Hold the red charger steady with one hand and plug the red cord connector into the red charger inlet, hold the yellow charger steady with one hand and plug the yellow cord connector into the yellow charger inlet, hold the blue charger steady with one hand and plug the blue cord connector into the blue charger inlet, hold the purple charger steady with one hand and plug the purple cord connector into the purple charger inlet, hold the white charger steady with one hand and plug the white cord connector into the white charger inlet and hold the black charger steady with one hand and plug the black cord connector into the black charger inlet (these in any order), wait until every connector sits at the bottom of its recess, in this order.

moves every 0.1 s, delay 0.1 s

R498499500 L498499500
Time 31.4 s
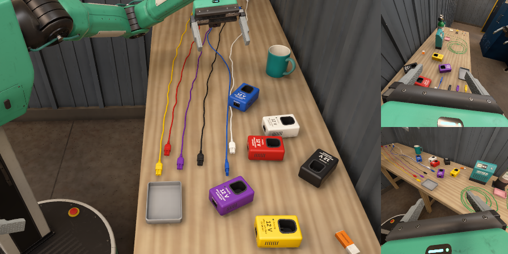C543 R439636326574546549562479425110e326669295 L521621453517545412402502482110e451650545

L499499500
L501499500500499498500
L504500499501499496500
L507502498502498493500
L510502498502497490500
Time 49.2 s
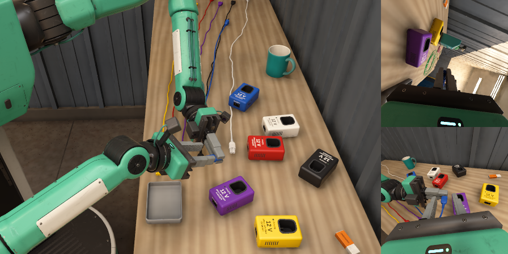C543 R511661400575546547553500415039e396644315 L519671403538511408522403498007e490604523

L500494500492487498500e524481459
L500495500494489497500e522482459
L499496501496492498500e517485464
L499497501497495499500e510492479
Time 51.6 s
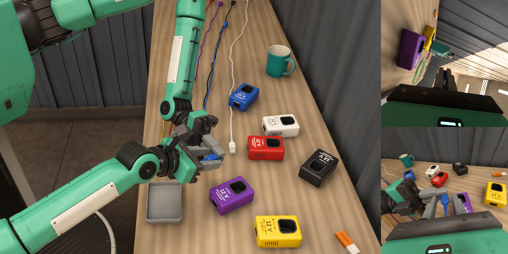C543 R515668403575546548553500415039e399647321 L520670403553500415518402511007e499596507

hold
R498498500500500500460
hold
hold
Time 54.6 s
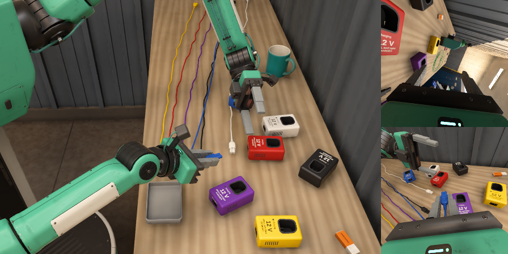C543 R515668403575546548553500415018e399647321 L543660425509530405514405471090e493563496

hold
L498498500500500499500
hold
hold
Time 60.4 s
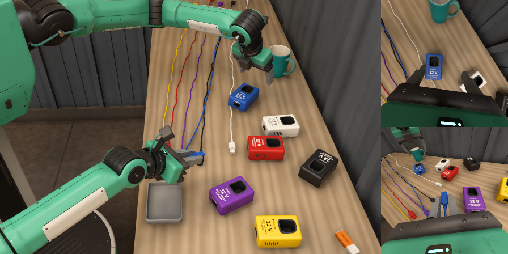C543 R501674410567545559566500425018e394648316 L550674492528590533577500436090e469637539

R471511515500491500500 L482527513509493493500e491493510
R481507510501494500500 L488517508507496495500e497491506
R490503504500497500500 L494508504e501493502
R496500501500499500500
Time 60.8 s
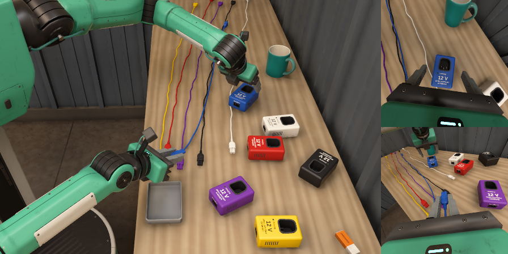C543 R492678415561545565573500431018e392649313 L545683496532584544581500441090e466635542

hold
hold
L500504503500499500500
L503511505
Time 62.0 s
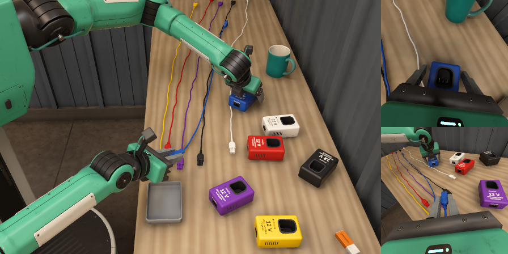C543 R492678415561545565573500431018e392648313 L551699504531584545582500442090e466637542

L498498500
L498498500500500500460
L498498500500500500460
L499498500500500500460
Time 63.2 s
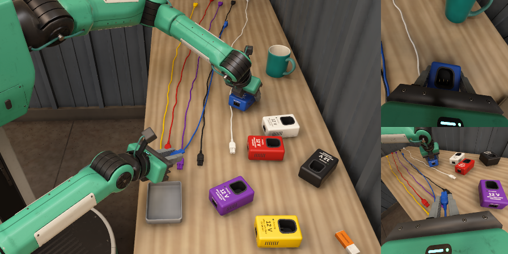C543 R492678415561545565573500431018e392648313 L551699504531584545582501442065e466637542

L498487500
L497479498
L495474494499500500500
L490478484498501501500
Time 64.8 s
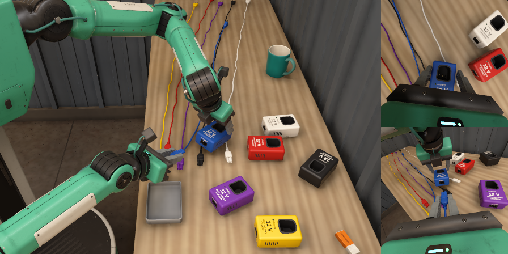C543 R492678415561545565573500431018e392648313 L520688447526592529574500433064e484641522

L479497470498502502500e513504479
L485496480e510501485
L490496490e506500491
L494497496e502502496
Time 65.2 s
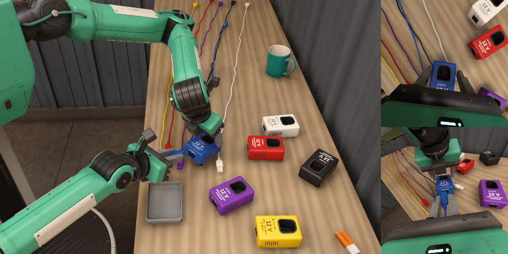C543 R492678415561545565573500431018e392648314 L514687438525593527573500431064e488642515

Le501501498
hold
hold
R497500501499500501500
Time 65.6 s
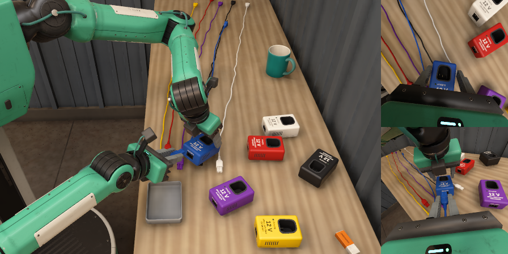C543 R492678415561545565573500431018e392648314 L513687438525593527573500431064e489642515

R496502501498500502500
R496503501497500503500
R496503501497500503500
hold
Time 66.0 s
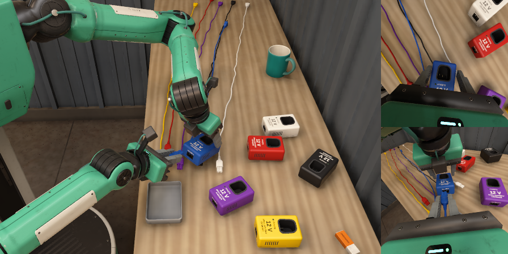C543 R491679415559550563573500431018e393647314 L513687438525593527573500431064e489642515

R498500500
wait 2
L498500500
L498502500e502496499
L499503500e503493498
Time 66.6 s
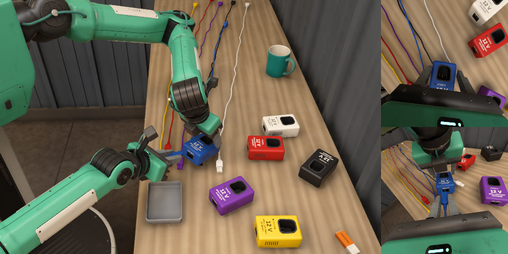C543 R491680415559550563573500431018e393647314 L513688438525593527573500431064e489641515

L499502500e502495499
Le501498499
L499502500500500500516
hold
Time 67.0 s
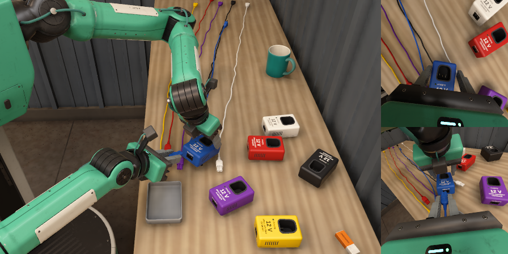C543 R491680415559550563573500431018e393647314 L513688438525593527573500431064e489639515

hold
hold
hold
hold
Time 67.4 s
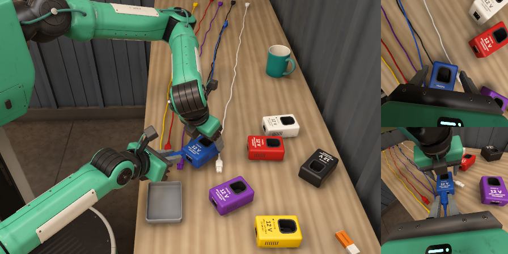C543 R491680415559550563573500431018e393647314 L513689438525593527573500431080e489639515

hold
R497499498 L499501500501500499500
R494498496 L500503501502501498500
R491497493 L500507501504501496500
R489496491 L500510501506502494500
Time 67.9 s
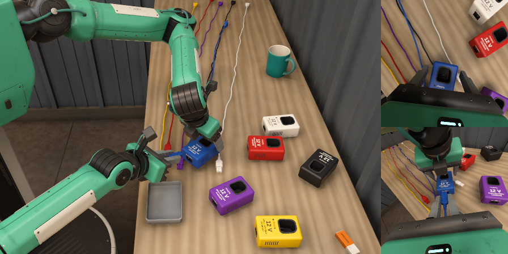C543 R490679414559550563573500431018e392647312 L514690438527592528572500431080e489641514

R491496492 L500511501507502493500e503506490
R494497494 L501510501507502493500e505501490
R496498498 L501507501505502494500e505499492
L500504501503501496500e504498495
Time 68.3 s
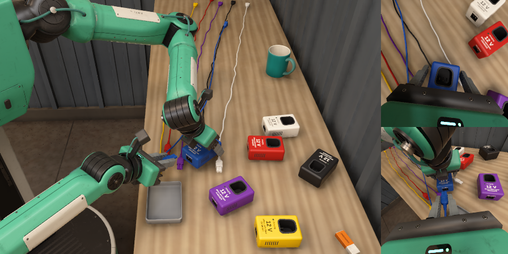C543 R487678411559550563573500431018e389647309 L514695438537585536570500429080e491642511

L499501501e502500497
hold
hold
hold
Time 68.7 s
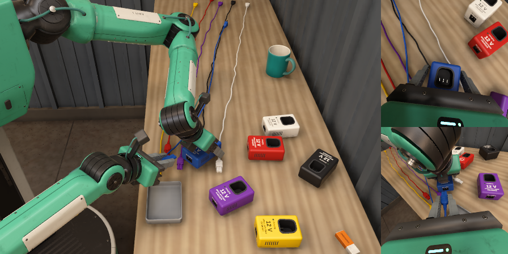C543 R487678411559550563573500431018e389647309 L515696439539584538570500428080e491642510

L499499500500500500460
L499499500500500500460
L498499500500500500460
L498499500500500500490
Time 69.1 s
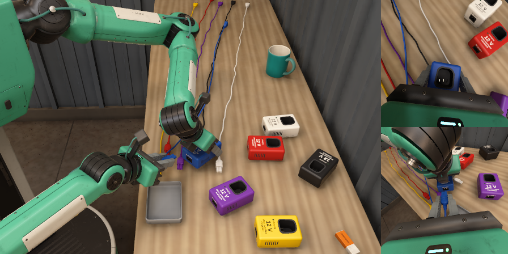C543 R487678411559550563573500431018e389647309 L514696439539584538570500428065e491642510

L499499500500500500490
L499499500500500500490
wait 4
L499494500
L498487500e504491499
L498480500e506485500
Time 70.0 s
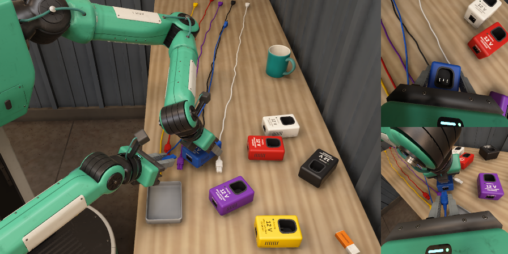C543 R487678411559550563573500431018e389647309 L514694439539584538570500428065e492640510

L497476500498499502500e504486501
L494482499496498505500
L492491497494497507500
L488498493494497507500
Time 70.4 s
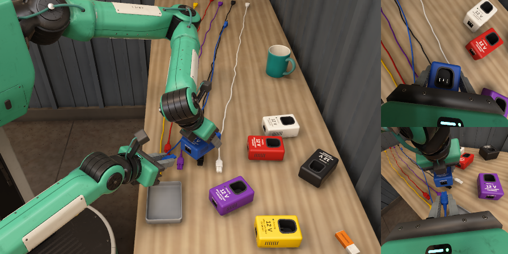C543 R487678411559550563573500431018e389647309 L513687438533588534572500430065e493635512

L486500491495498506500
L487499490497499503500
L490497492
L494497496
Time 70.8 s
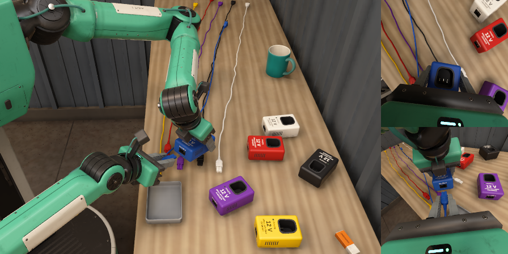C543 R487678411559550563573500431018e389647309 L508688434527591530573501432065e493637510

hold
hold
R499500501502500498500
R500501502503500497500
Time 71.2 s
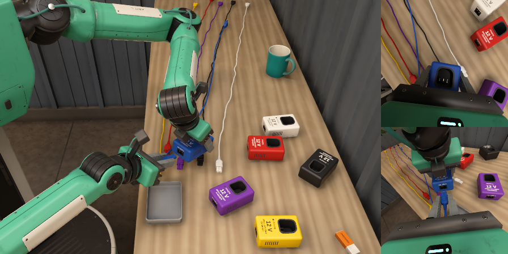C543 R487679411560549564573500431018e389648310 L508687434527591530573501432065e493637510

R500501502504500496500
R500500503504500496500
R499500502503500497500
L499498500
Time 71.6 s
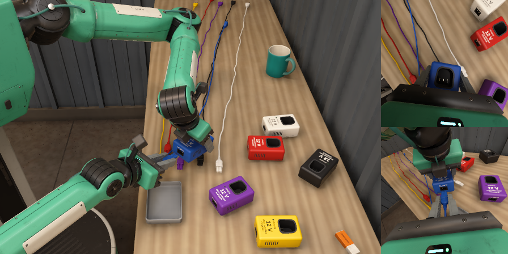C543 R488679412562543566573500432018e387652310 L508687434527591530573501432065e493637510

hold
hold
R501498502500501500500
R503498504
R504498506
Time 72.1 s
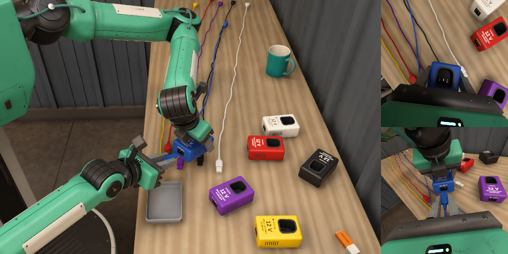C543 R488679413562542566572501431018e388652311 L508687434527591530573501432065e493637510

R504499507e507497506
R503500506e506498505
R502502503e504500504
R501503502e503500504
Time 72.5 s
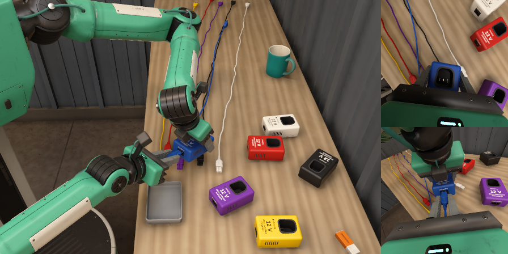C543 R491679415562543566572501431018e390652314 L508688434527591530573501432065e493637510

R501502503e503500504
R501501504e504500504
R502500504e504499504 L497498499499500501500
R502499503e504498504
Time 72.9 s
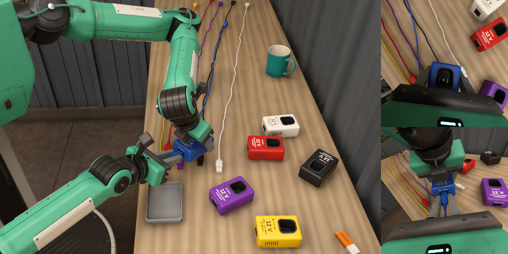C543 R492680416562542566572500431018e391652315 L508688434527591531573501432065e493637510

R502499503e504499504
R501499503e503500503
Re502499502
hold
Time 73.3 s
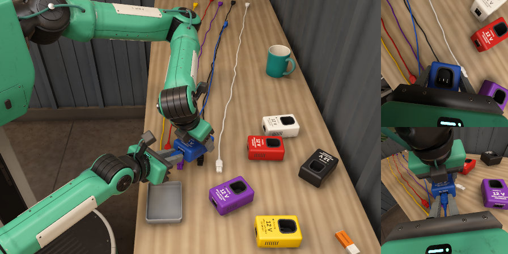C543 R493680417562543566572500431018e391652316 L508688434527591530574501432065e493637510

hold
R500500502
R502500504
R504500506
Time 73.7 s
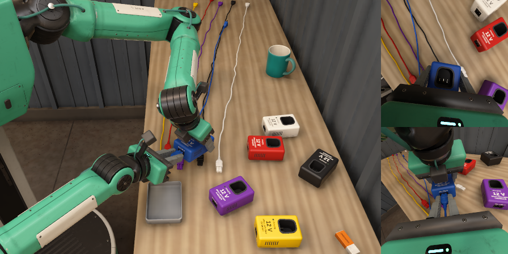C543 R493680417562543566572500431018e392652316 L508688434527591531574501432065e493637510

R505500508
R506501509
R507501510
R507501510
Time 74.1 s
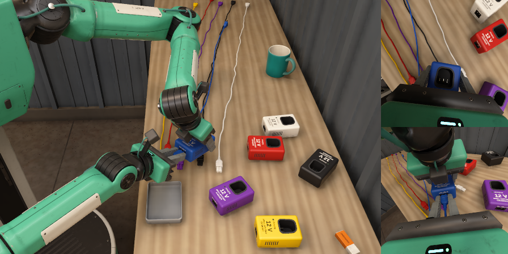C543 R495681419562543566573501431018e393652318 L509688435527591531574501433065e493637511

R505500509
R505500508501501499500
R504499507
R502499506
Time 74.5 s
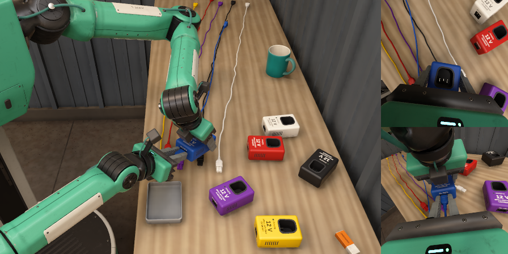C543 R495681419562543566572501431018e394652318 L509688435527591532574501433065e493636511

R500498504
R497498500e501498499
R495497497e499497495
R495497496e498499496
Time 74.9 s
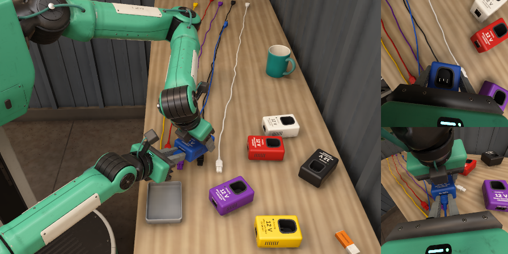C543 R494681418563542566572501431018e392652317 L508688434527591530573501432065e493637510

R495498496
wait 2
R497499498
hold
R497499498500500500522
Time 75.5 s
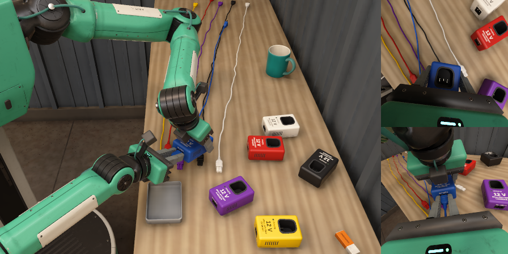C543 R493680417563542566572501431018e392653316 L507687434526592530573501432065e493637510

hold
hold
hold
hold
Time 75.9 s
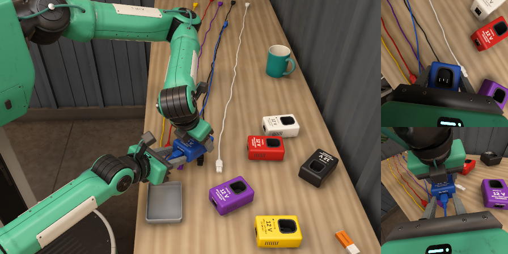C543 R493680417563542566572501431040e391653316 L508687434527592530573501432065e493637510

hold
R497494499 L503499504
R495489497 L509499510500501500500
R493483494 L517496518500502499500
R492479493 L525492525501504499500
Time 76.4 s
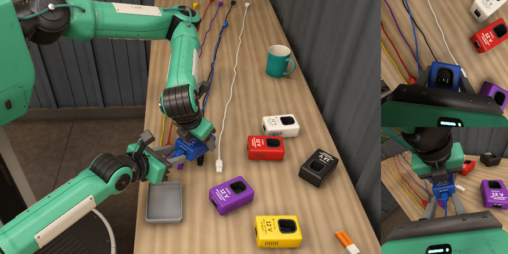C543 R492678416563542566572501431040e390651313 L511688437527592530573501431065e492634514

R492481494499500500500 L532487531501505498500
R494486497 L535484532501506498500
R497492499 L537484533502508498500
L538486534502508498500
